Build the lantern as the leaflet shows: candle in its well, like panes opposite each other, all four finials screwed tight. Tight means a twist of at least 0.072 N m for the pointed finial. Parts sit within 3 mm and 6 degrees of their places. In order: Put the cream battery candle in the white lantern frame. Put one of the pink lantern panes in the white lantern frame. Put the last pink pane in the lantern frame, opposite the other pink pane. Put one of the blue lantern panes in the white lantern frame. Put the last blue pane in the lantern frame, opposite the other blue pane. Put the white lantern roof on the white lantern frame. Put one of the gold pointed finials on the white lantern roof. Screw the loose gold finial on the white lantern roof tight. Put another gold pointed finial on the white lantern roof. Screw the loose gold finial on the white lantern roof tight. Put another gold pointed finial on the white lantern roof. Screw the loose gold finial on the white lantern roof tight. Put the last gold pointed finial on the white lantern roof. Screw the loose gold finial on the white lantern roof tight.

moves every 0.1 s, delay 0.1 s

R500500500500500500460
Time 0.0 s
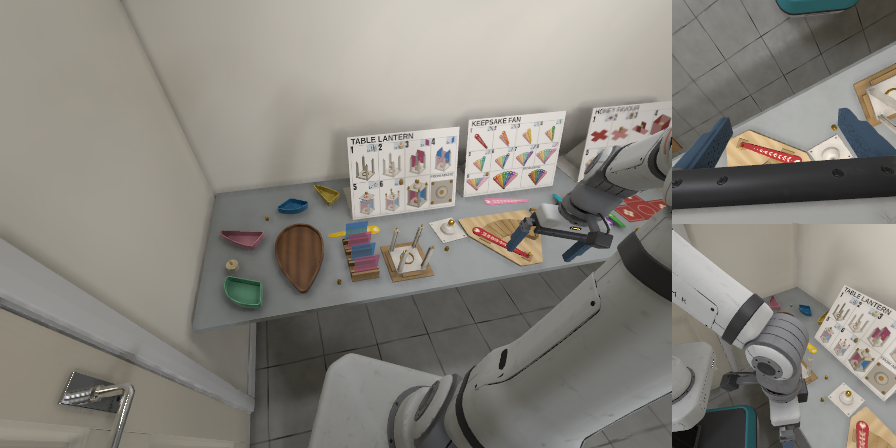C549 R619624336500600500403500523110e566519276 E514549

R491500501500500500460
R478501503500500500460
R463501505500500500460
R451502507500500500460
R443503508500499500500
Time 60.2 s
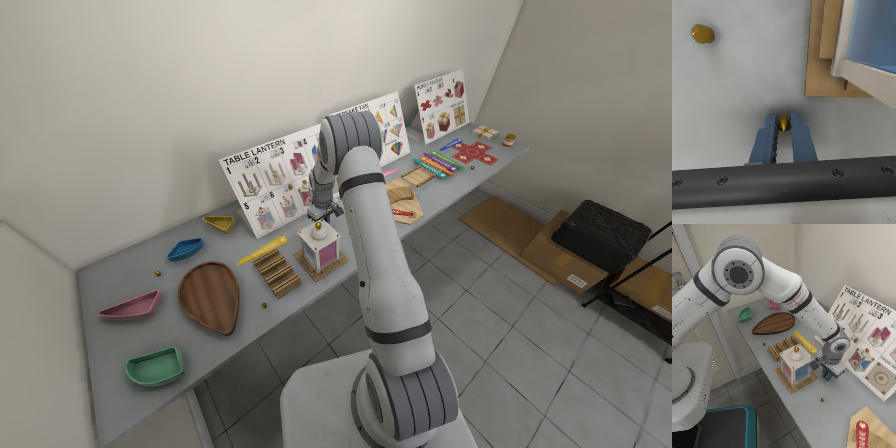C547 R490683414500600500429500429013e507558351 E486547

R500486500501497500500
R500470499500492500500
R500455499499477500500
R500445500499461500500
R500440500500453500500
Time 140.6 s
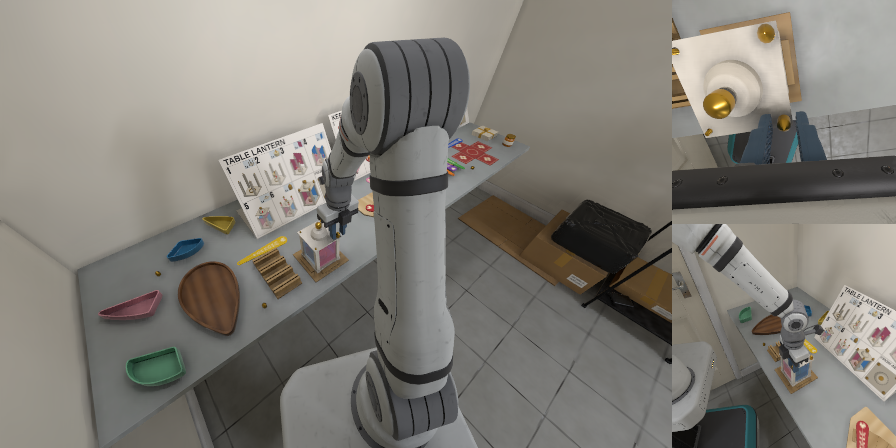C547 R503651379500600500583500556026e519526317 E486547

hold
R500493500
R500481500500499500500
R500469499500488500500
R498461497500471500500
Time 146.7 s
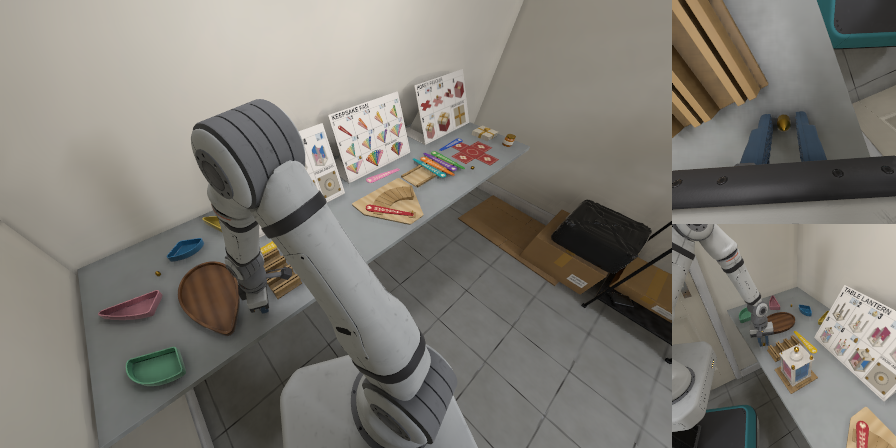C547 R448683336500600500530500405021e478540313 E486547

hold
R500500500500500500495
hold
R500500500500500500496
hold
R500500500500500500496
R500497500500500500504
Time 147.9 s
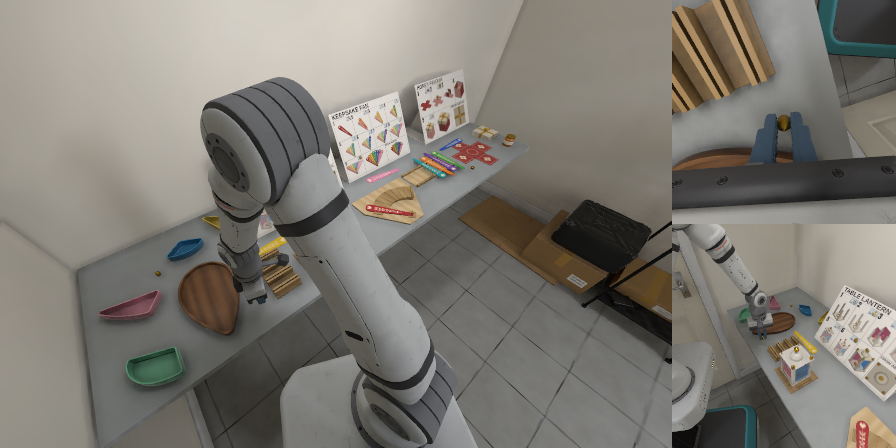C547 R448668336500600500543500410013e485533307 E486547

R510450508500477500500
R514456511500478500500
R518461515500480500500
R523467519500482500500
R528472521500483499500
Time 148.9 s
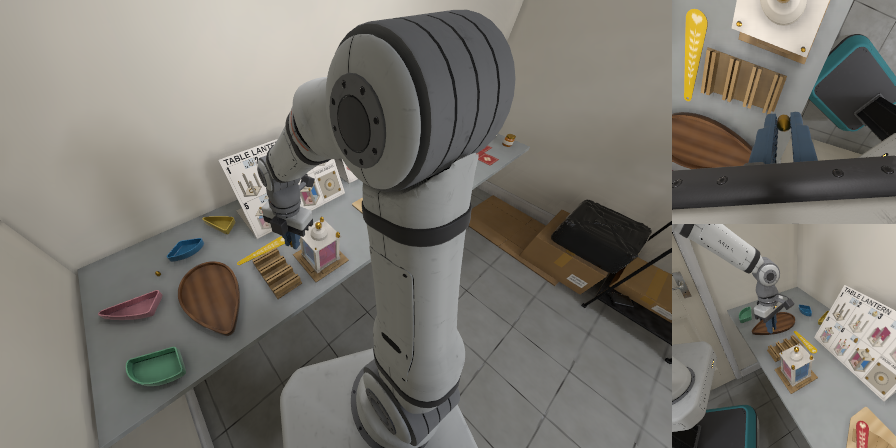C547 R476633357499600500591501458013e514519295 E486547

R530515523500487499500
R518520514500489499500
R507518506501492500500
R502511501501495500500
hold
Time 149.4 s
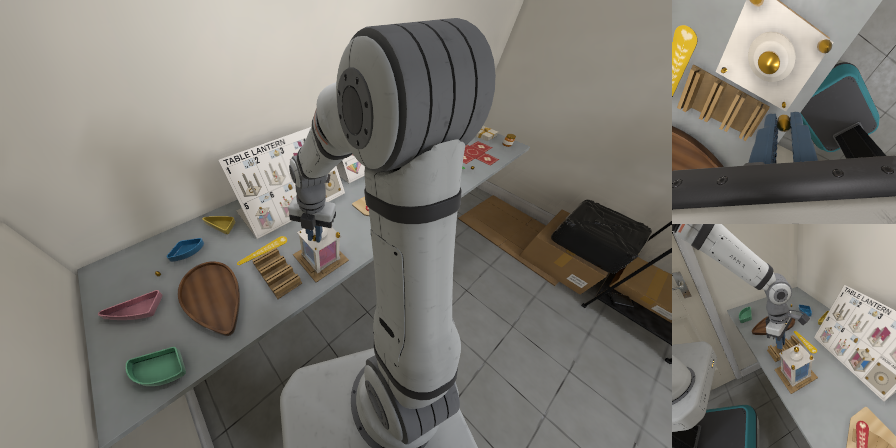C547 R487641366500600500597500476013e516521303 E486547

hold
hold
R499509500
R499519500
R499521500
R500516500
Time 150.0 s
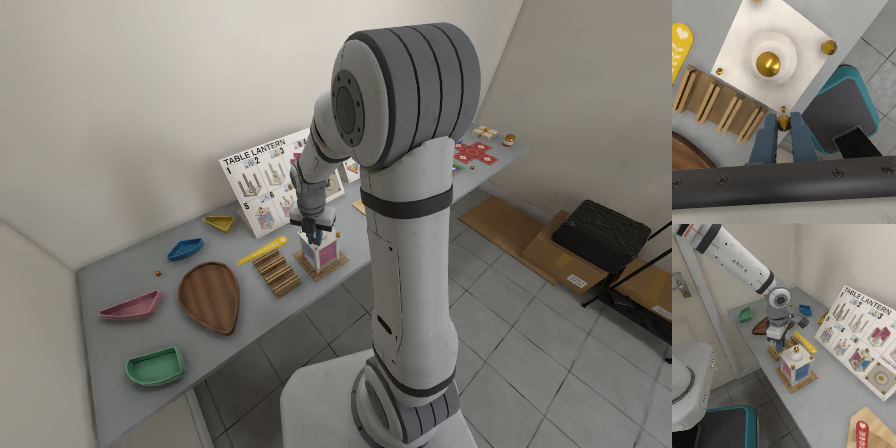C547 R487646366500600500597500477013e514522306 E486547

R500511499
R500507499
R500504500
hold
hold
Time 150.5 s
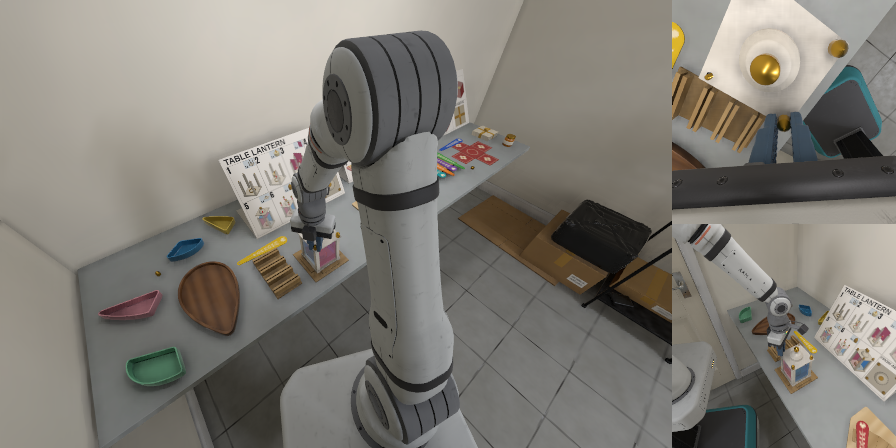C547 R487651366500600500597500477013e512524309 E486547

R500501500500525500500
R500501500500549500500
R500501500500558500500
R500501500500559500500
R500501500500560500500
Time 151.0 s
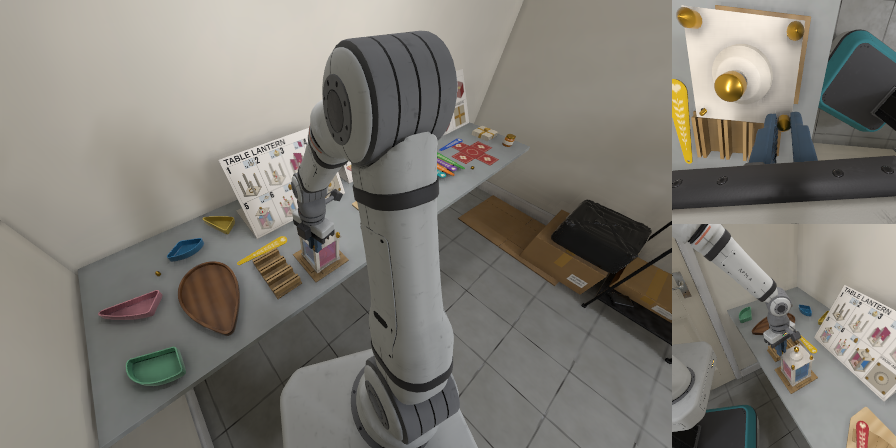C547 R486651366500600500569500427013e512524309 E486547

R500501500500560500500
R500501500500560500500
R500501500500560500500
R500501500500559500500
R500501500500559500500
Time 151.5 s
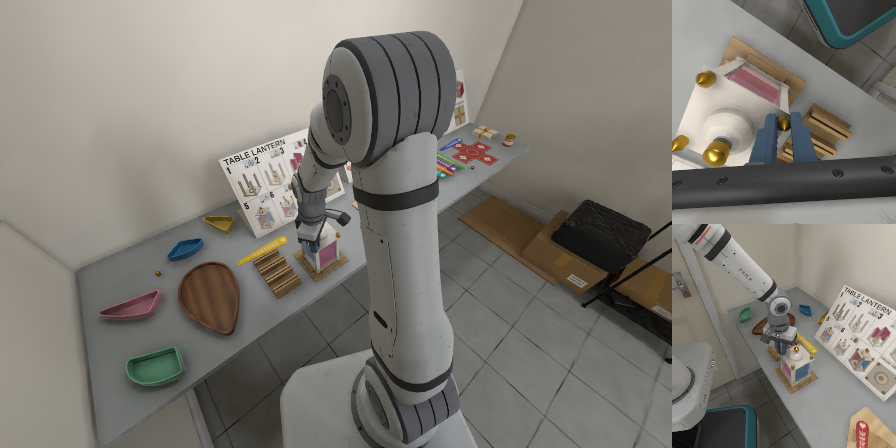C547 R486651366500600500464500407013e512524309 E486547

R500502500500560500500
R500502500500560500500
R500502500500560500500
R500502500500560500500
R500502500500559500500
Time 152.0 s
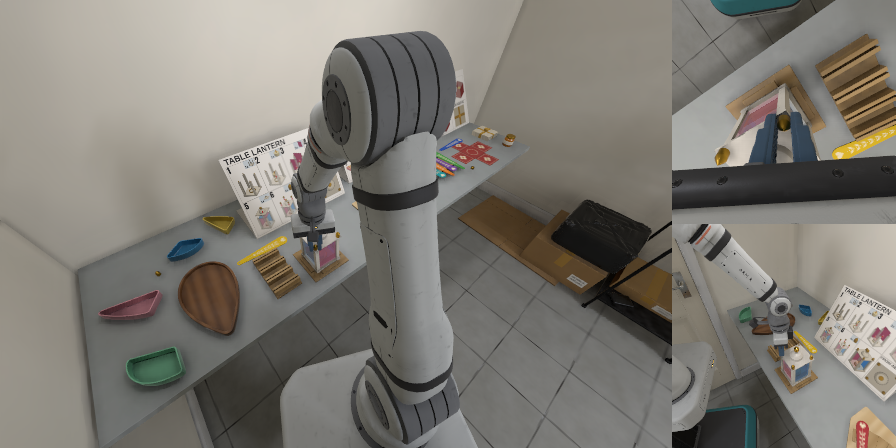C547 R486651366500600500400500491013e512524310 E486547

R500502500500559500500
R500502500500560500500
R500502500500560500500
R500502500500560500500
R500502500500560500500
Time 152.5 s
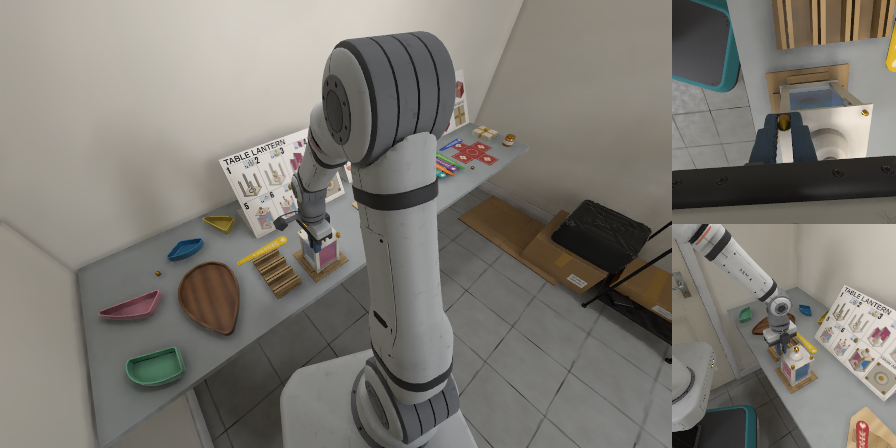C547 R486651366500600500448500586013e512524310 E486547

R500502500500560500500
R500502500500555500500
R500502500500535500500
hold
hold
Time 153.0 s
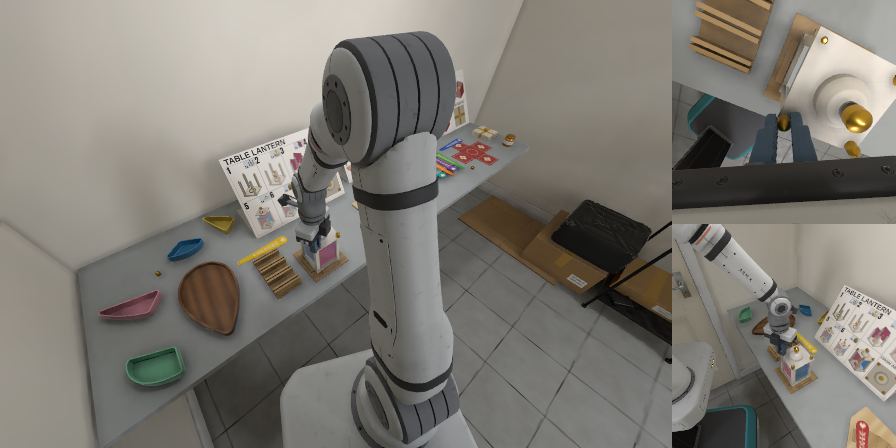C547 R487651366500600500541500591013e512524310 E486547

hold
R500500500
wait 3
R500500500500500500514
R500500500500500500506
hold
hold
R500500500500491500500
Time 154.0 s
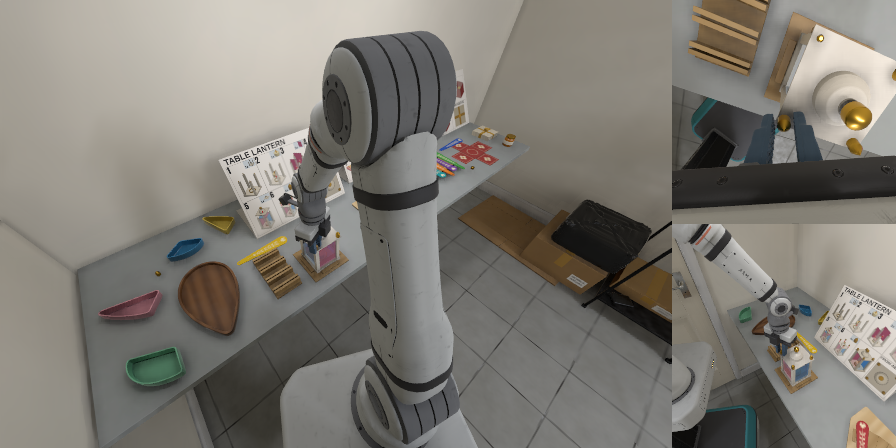C547 R487651366500600500542500591019e512524309 E486547

R500501500500469500500
R500501500500451500500
R500501500500444500500
R500500500500442500500
R500500500500442500500
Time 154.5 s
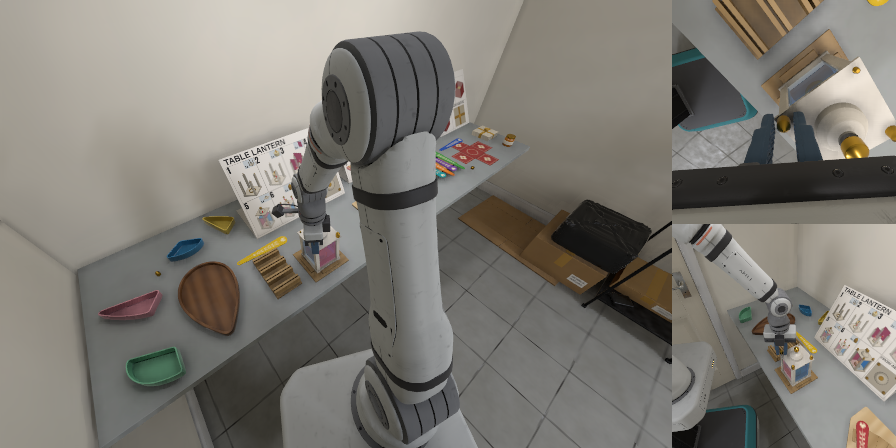C547 R487652366500600500480500598019e512524310 E486547

R500499500500443500500
R500499499500443500500
R500500499500442500500
R500500500500442500500
R500500500500443500500
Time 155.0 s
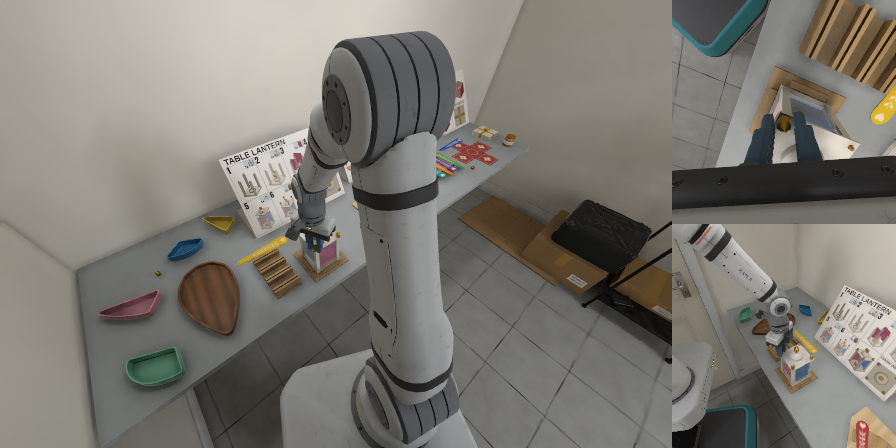C547 R486652366500600501404500528019e512524310 E486547

R500500500500443500500
R500500500500443500500
R500500500500442500500
R500499500500442500500
R500499500500443500500
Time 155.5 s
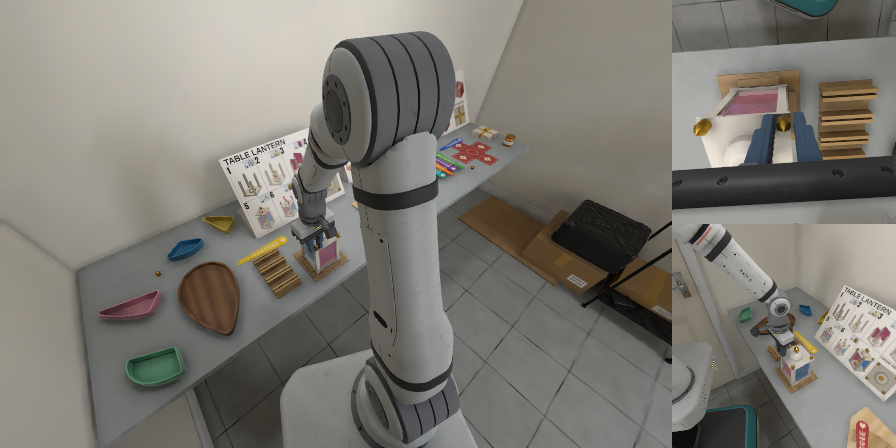C547 R486652366500600500431500427019e512524310 E486547

R500500500500443500500
R500500500500442500500
R500500500500442500500
R501500500501443500500
R500500500501443500500
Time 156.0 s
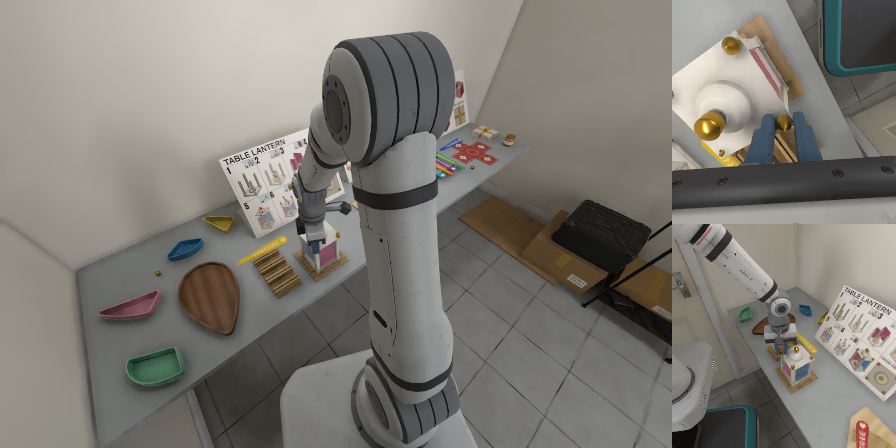C547 R486652366500600500533500405019e512524310 E486547

R500500500500443500500
R500500500500442500500
R500500500500442500500
R500499499500452500500
R500500500500474500500
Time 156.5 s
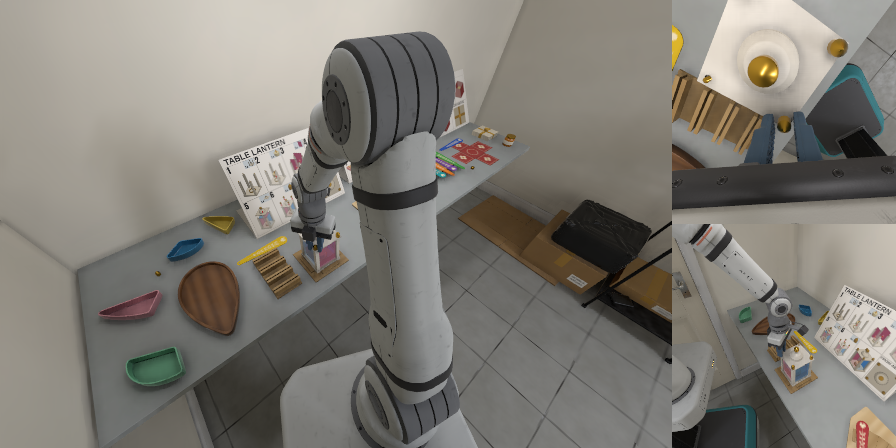C547 R486652366500600500599500485019e512524310 E486547

R500500500
hold
hold
R500500500500500500481
hold
hold
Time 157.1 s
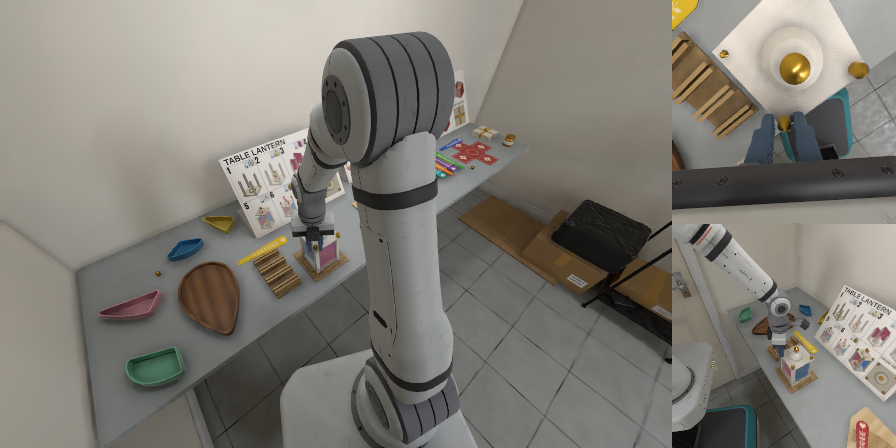C547 R486652366500600500600500508019e512524310 E486547

hold
hold
hold
R500499500500509500500
R500499500500531500500
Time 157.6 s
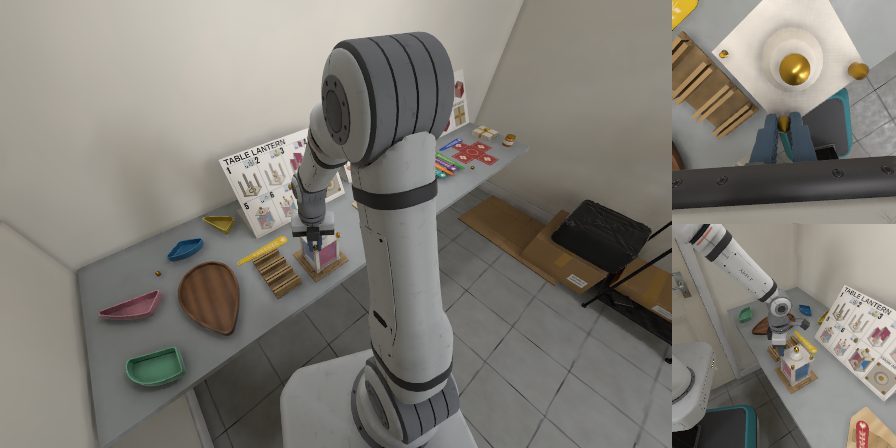C547 R486652366500600500600500507012e512524310 E486547

R500499500500550500500
R500499500500557500500
R500499500500557500500
R500499500500557500500
R500499500500558500500
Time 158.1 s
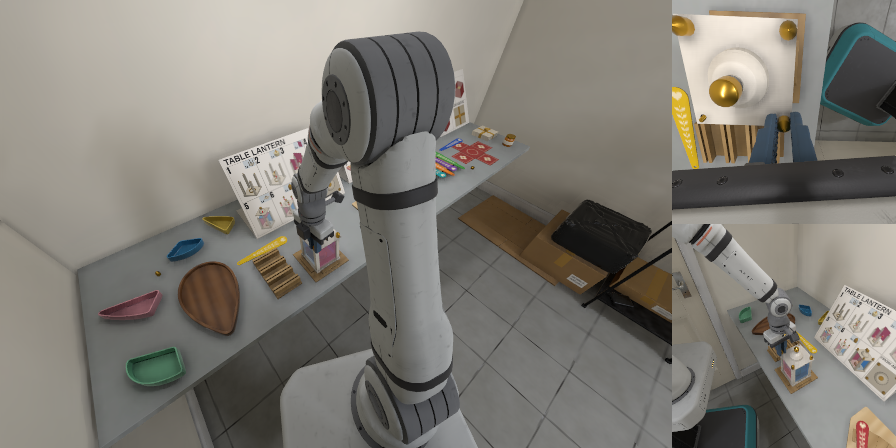C547 R486652366500600500564500423012e512524310 E486547

R500499500500558500500
R500499500500557500500
R500499500500557500500
R500499500500558500500
R500499500500558500500
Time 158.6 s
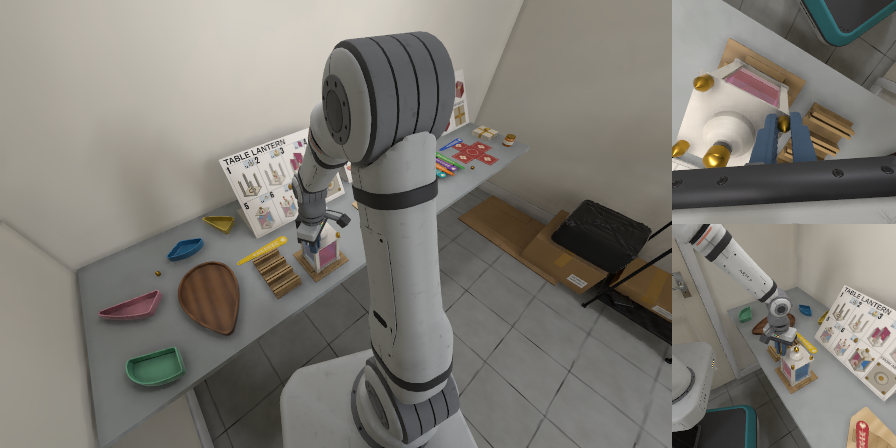C547 R486652366500600500461500408012e512524310 E486547

R500499500500557500500
R500499500500557500500
R500499500500558500500
R500499500500558500500
R500499500500557500500
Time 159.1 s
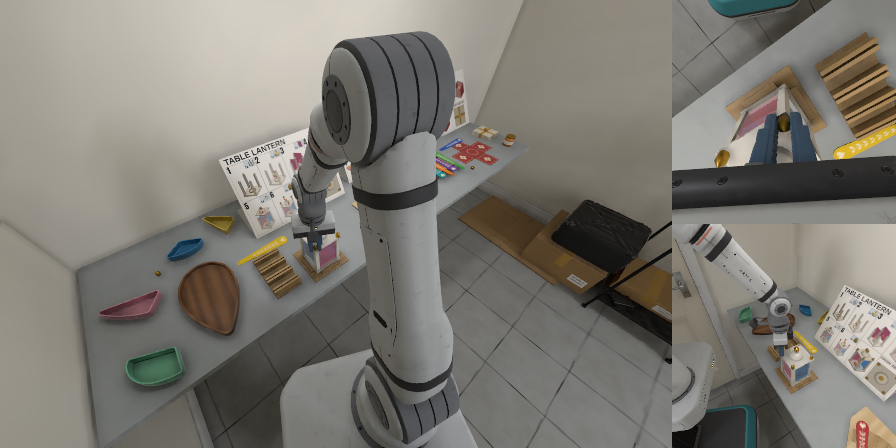C547 R486652366500600500400500493012e512524310 E486547

R500499500500557500500
R500499500500558500500
R500499500500558500500
R500499500500557500500
R500499500500557500500
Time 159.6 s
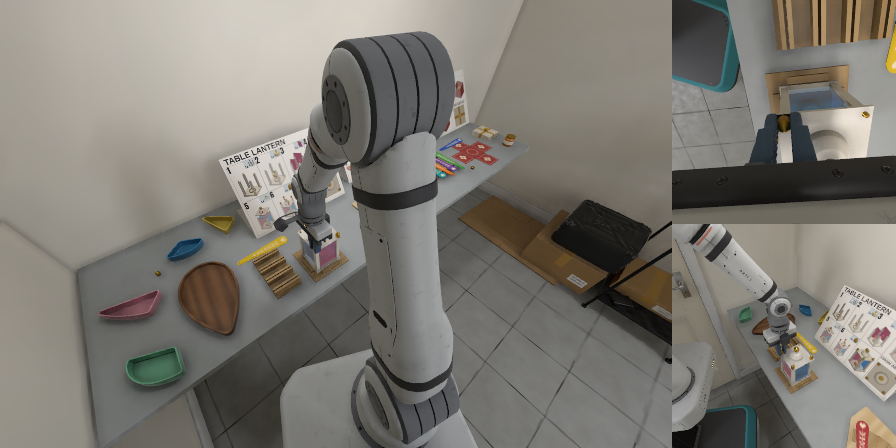C547 R486652366500600500447500585012e512524310 E486547

R500499500500558500500
R500499500500558500500
R500499500500548500500
R500499500500526500500
hold
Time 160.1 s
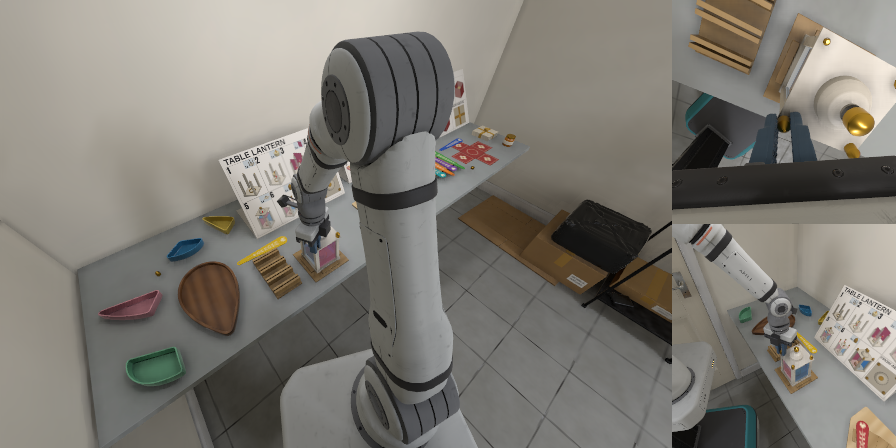C547 R486652366500600500540500591012e512524310 E486547

hold
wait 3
R501498500
hold
hold
hold
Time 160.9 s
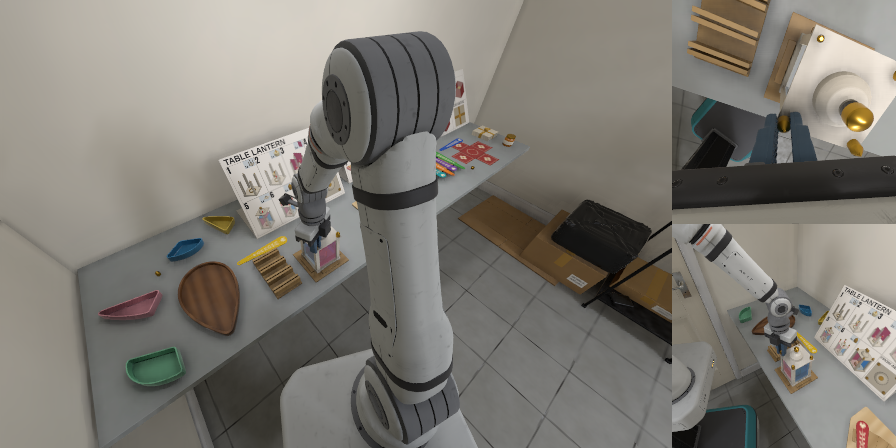C547 R487652366500600500542500591012e512524310 E486547

R500499499500500500515
R500499499500500500507
hold
hold
R500500500500491500500
R500500500500469500500
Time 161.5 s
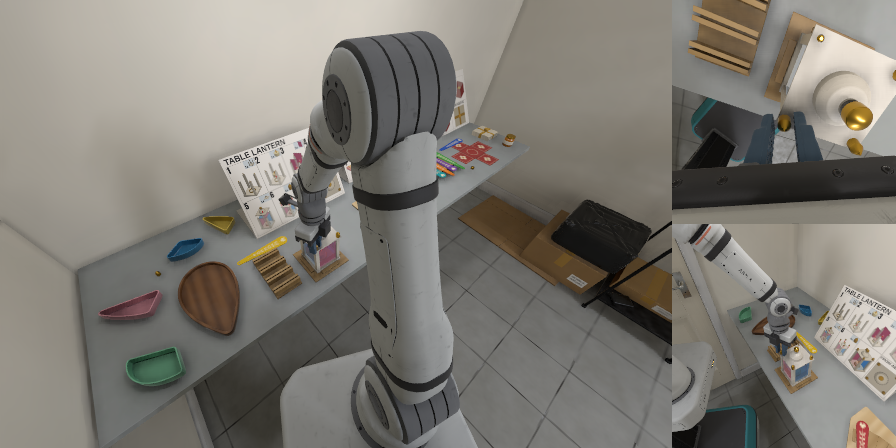C547 R487651366500600500541500591019e512524310 E486547

R500500500500451500500
R500499500500444500500
R500499500500442500500
R500500500500442500500
R500500500500443500500
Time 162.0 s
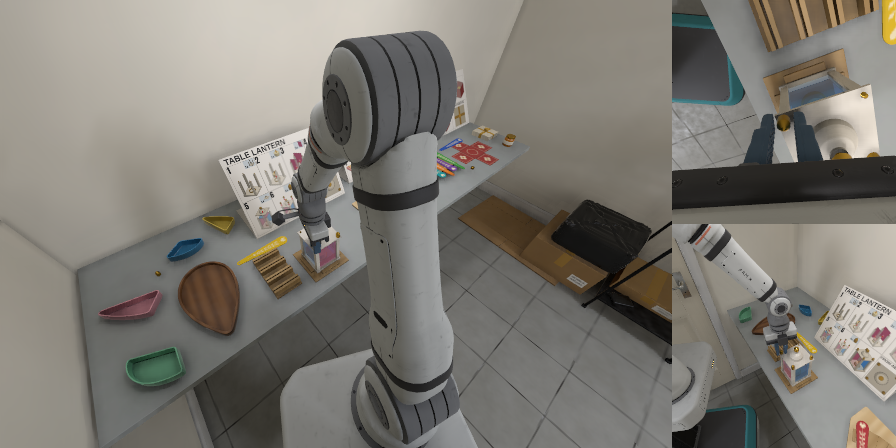C547 R487651366500600500450500586019e512524309 E486547

R500500500500443500500
R500500500500442500500
R500500500500442500500
R500499500500443500500
R500499500500443500500
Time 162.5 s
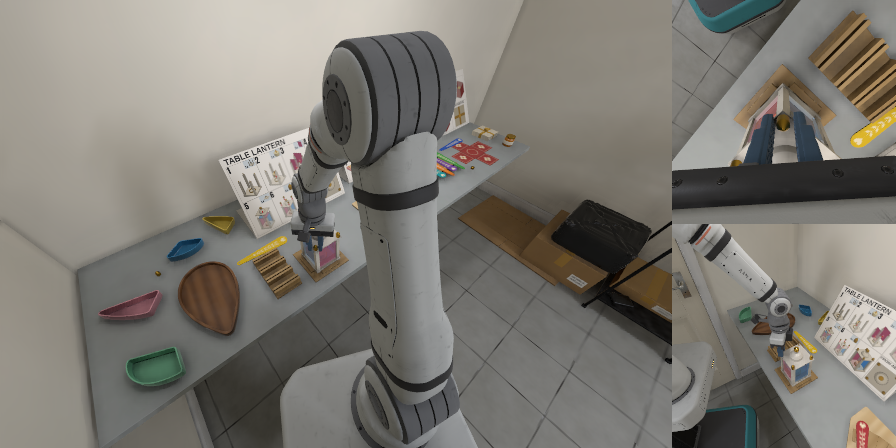C547 R486651366500600500400500495019e512524309 E486547

R500500500500442500500
R500500500500442500500
R501500500500443500500
R501500499500443500500
R500500499500442500500
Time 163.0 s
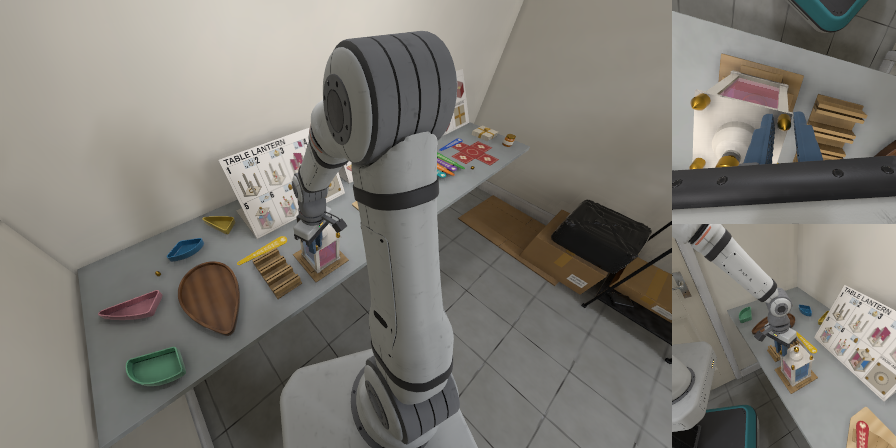C547 R487651366499600500458500409019e513524310 E486547

R500500500501442500500
R500499500501443500500
R500499500500443500500
R500500500500443500500
R500500500500443500500
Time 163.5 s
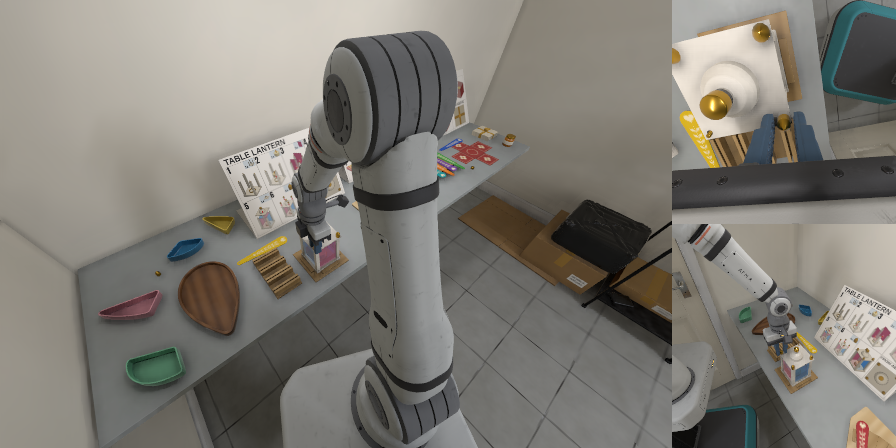C547 R487651366500600500561500421019e513524309 E486547

R500500500500442500500
R500500500500442500500
R500500500500452500500
R500499500500474500500
hold
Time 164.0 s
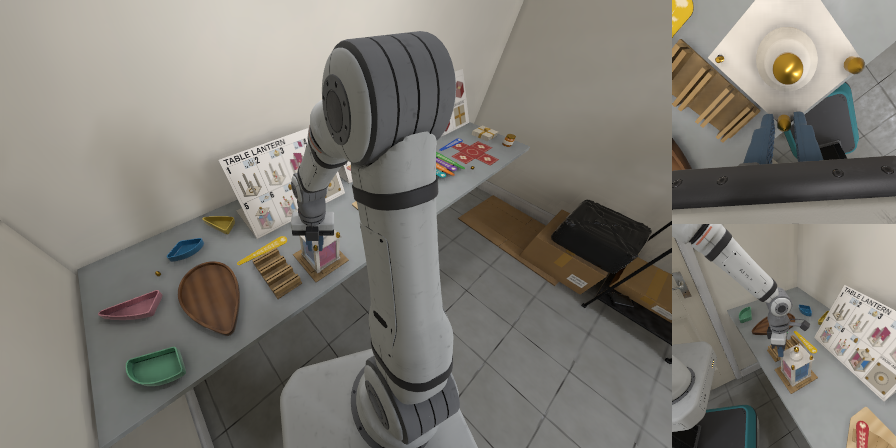C547 R487651366500600500600500506019e512524310 E486547

R500500500
hold
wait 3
R500501500
hold
hold
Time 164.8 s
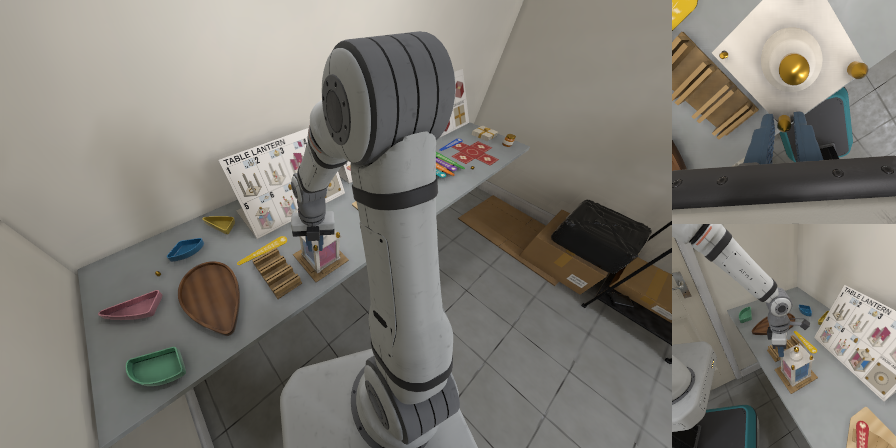C547 R487652366500600500600500508019e512524310 E486547

hold
R500499499500500500481
hold
hold
hold
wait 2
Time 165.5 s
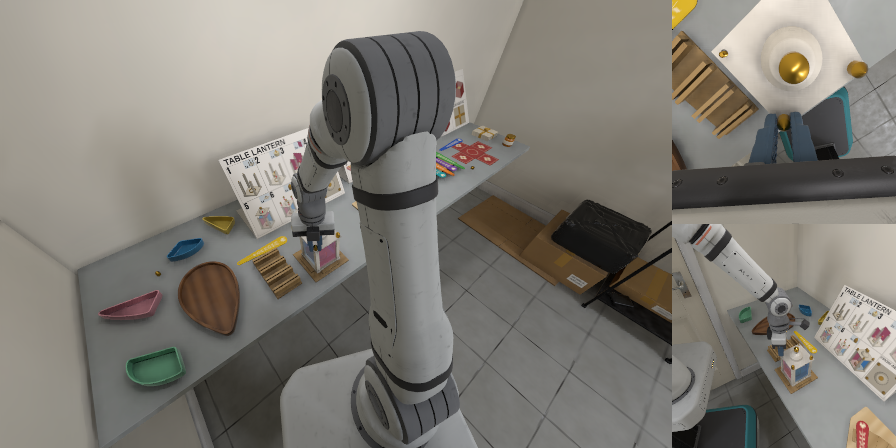C547 R487651366500600500600500508013e512524310 E486547

R500500500500509500500
R500500500501531500500
R500500500501549500500
R500500500500556500500
R500500500500557500500
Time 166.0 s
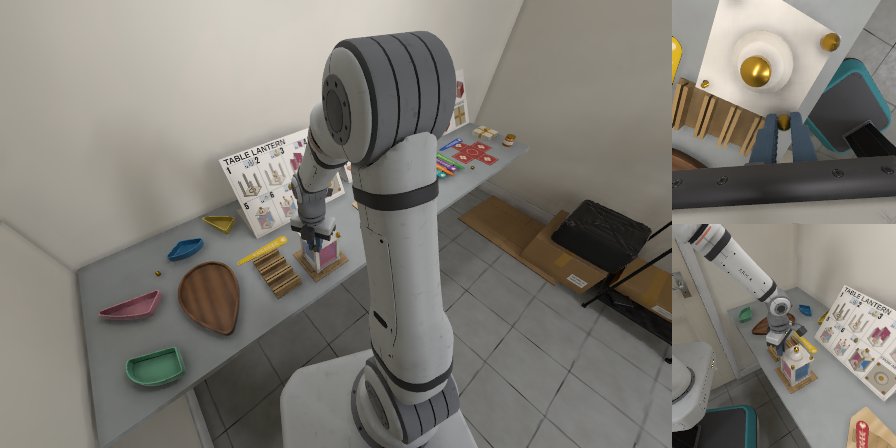C547 R487651366500600500590500457013e512524309 E486547

R500500500500558500500
R501500500500558500500
R501500500500557500500
R501500500500557500500
R500500500500558500500
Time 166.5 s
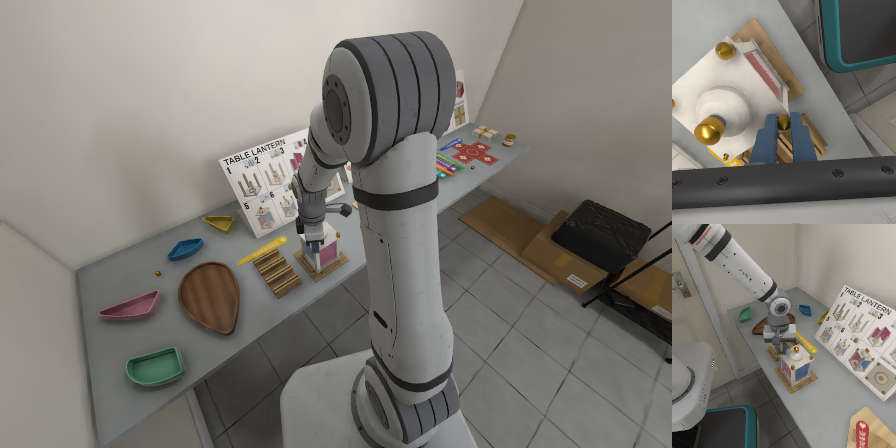C547 R487651366500600500503500400013e512524309 E486547

R500500500500558500500
R500500500500557500500
R500500500500557500500
R500500500500558500500
R500500500500558500500
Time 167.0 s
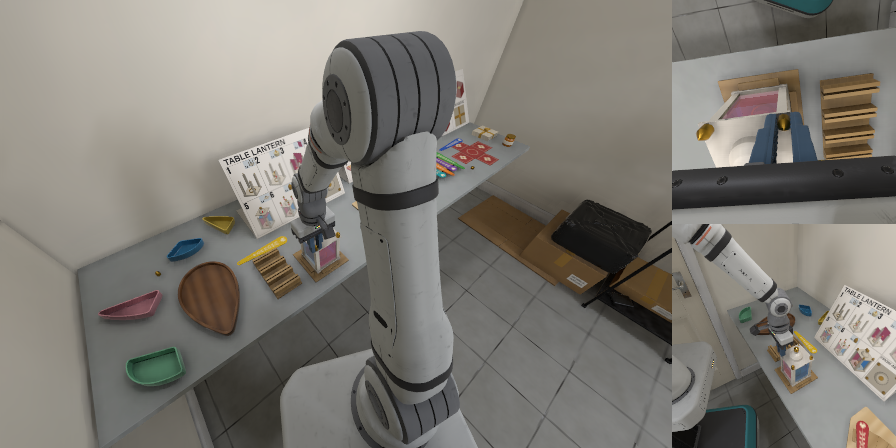C547 R487651366500600500413500451013e512524310 E486547

R500500499500557500500
R500500499500557500500
R500500499500558500500
R499500500500558500500
R499500500500557500500
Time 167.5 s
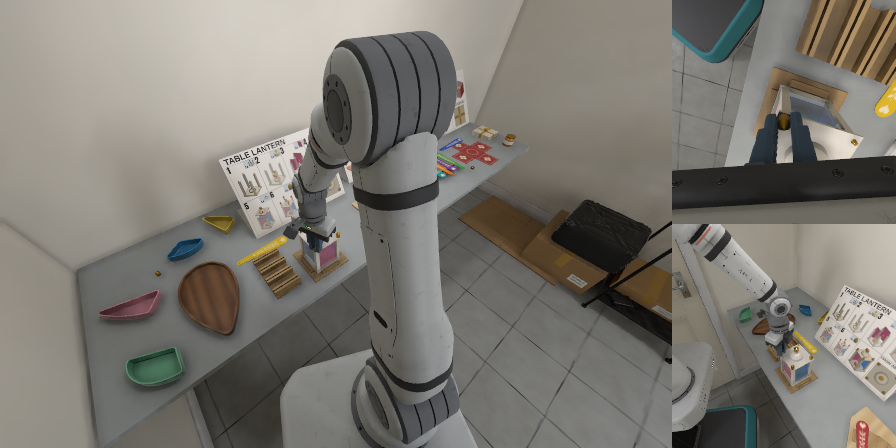C547 R487651366500600500416500555013e512524309 E486547

R499500500500557500500
R500500500500558500500
R500500500500558500500
R500500500500557500500
R500500500500548500500
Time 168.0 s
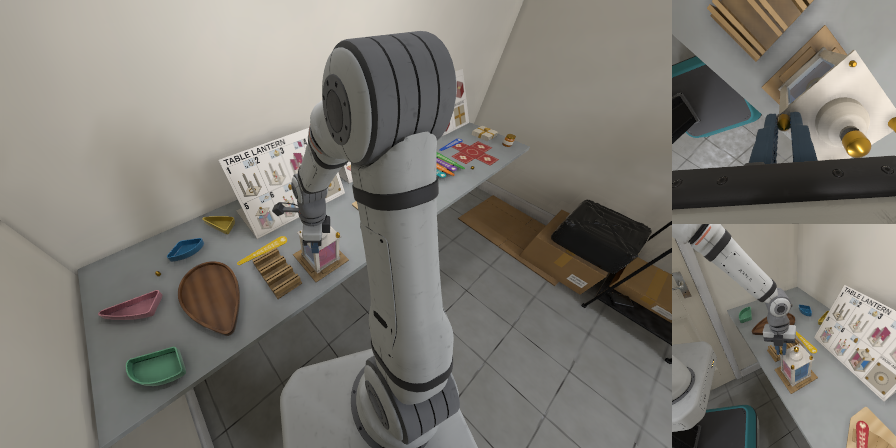C547 R487651366500600500510500599013e512524310 E486547

R500499500500526500500
R500499500500508500500
hold
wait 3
R500499501
hold
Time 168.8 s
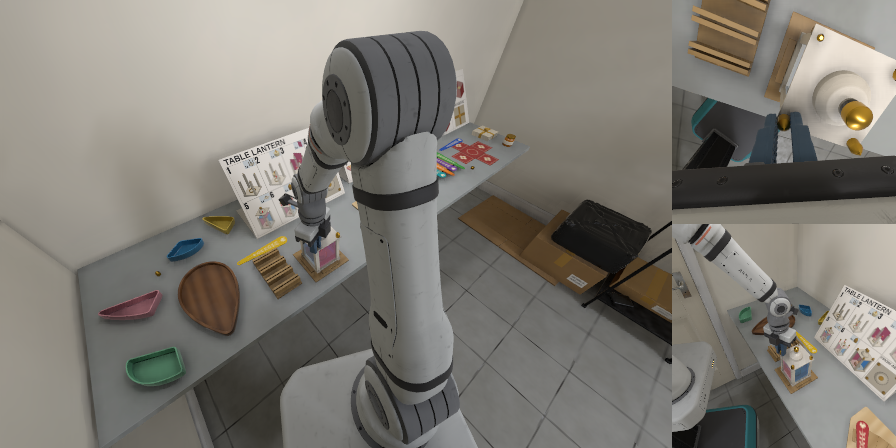C547 R487651366500600500543500590013e512524309 E486547

hold
hold
R500499500500500500514
R500499500500500500507
hold
hold
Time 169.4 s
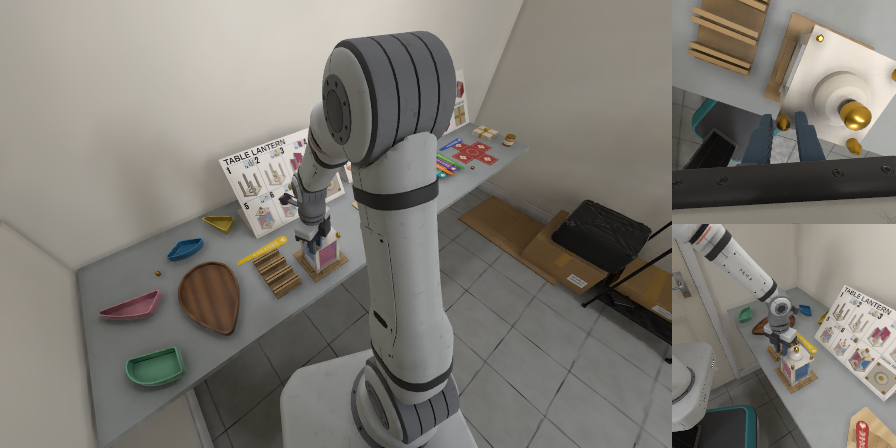C547 R487651366500600500543500590020e512524309 E486547

R500500500500491500500
R500500500500469500500
R500500500500450500500
R500500500500443500500
R500500500500442500500
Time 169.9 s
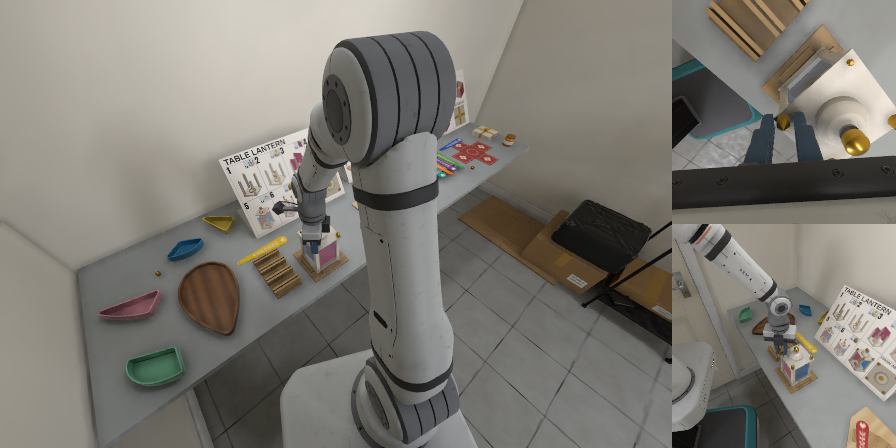C547 R486651366500600500491500600020e512524309 E486547

R500500499500443500500
R500500499500443500500
R500499500500442500500
R500499500500442500500
R500500500500443500500
